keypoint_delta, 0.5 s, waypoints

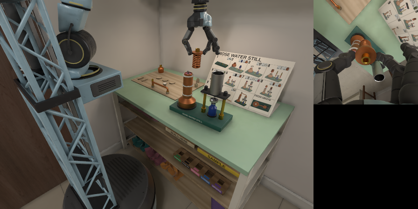R 201 205 861, 2 100 0, 100 -2 -6, 50, tips 0 -38 176, 30 94 176, 0 35 178, -30 95 176. Base. Camera 1285, -3 52 86, 100 5 0

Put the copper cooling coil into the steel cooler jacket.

R561459362513499495484500497t500511497i500501500m500484496r500500500 B500500500
